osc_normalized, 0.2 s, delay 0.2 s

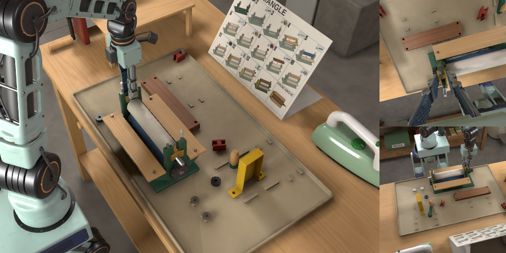R 391 211 179, -1 0 -100, 0 -100 0, 25. Base. Camera -9 -695 1112, 37 55 -75, 83 -56 0

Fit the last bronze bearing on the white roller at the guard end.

[-0.001, 0.000, -0.012, 0.000, 0.000, 0.000, 0.43, 0.000, 0.000, 0.000]
